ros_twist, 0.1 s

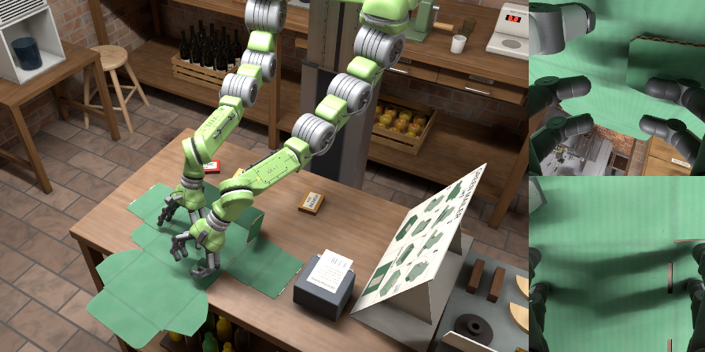R 713 -65 21, 38 -1 -93, -4 -100 0, 126, tips 18 -74 147, 18 74 147, -18 77 146, -18 -76 146. L 805 30 30, 53 -30 -80, 6 95 -32, 42, tips 18 30 131, 18 -28 130, -18 -28 130, -18 28 130. Base. Camera 1351 647 1071, -61 -41 -67, -55 83 -1

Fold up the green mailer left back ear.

right_twist: {linear: {x: 0.000, y: 0.000, z: 0.000}, angular: {x: 0.00, y: 0.00, z: 0.00}}
right_gripper: {position: 0.126}
right_thumb: {thumb_x: 0.000, thumb_y: 0.027, thumb_z: -0.001}
right_index: {index_x: 0.000, index_y: -0.028, index_z: -0.001}
right_middle: {middle_x: 0.000, middle_y: 0.017, middle_z: -0.017}
right_ring: {ring_x: 0.000, ring_y: 0.000, ring_z: 0.000}
left_twist: {linear: {x: -0.001, y: 0.013, z: 0.017}, angular: {x: 0.03, y: -0.01, z: -0.01}}
left_gripper: {position: 0.041}
left_thumb: {thumb_x: 0.010, thumb_y: -0.009, thumb_z: -0.001}
left_index: {index_x: 0.000, index_y: 0.000, index_z: 0.000}
left_middle: {middle_x: 0.000, middle_y: 0.000, middle_z: 0.000}
left_ring: {ring_x: 0.000, ring_y: 0.000, ring_z: 0.000}
cmd_vel: {linear: {x: 0.000, y: 0.000}, angular: {z: 0.00}}
